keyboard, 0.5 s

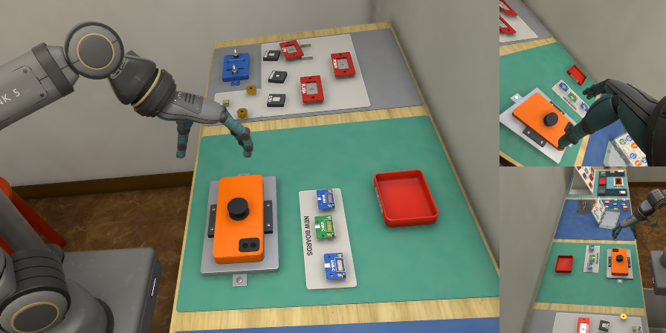R -114 428 476, 0 100 0, 100 0 -3, 81, tips 13 -10 103, 18 89 104, 3 90 105. Camera 611, -10 70 71, 99 14 0

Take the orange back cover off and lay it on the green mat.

> d5 f41 x20 thumb 0 14 1 index 0 -15 1 middle 0 -15 0
